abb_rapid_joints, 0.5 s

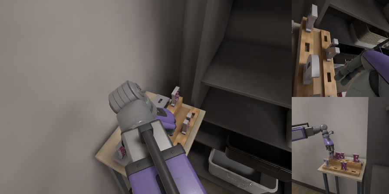R joints 34 94 42 -29 -92 86, 453 -372 174, 8 11 -99, -52 -85 -14, 31, tips 15 25 122, 24 70 123, 6 71 123, -9 32 79, -18 32 71. Torso joints 691. Base. Camera 268 -102 673, 45 -54 -71, -81 -58 -7
MoveAbsJ [34.1,94.1,42.1,-29.1,-91.8,86.0], vmax, fine, tool0;
g_MoveTo 30.7;
Set_thumb [14.5,24.8,121.6];
Set_index [23.5,70.4,123.1];
Set_middle [6.4,70.6,122.9];
Set_ring [-8.8,31.6,78.6];
Set_little [-18.2,32.4,70.6];
Set_torso [690.8];
Set_base [0.0,0.0,0.0];

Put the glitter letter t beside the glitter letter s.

MoveAbsJ [37.0,91.8,43.3,-22.3,-106.9,121.8], vmax, fine, tool0;
g_MoveTo 30.9;
Set_thumb [14.6,24.8,121.6];
Set_index [23.6,71.3,123.0];
Set_ring [-8.8,31.5,78.1];
Set_little [-18.4,32.9,70.7];
Set_base [0.1,0.1,0.0];
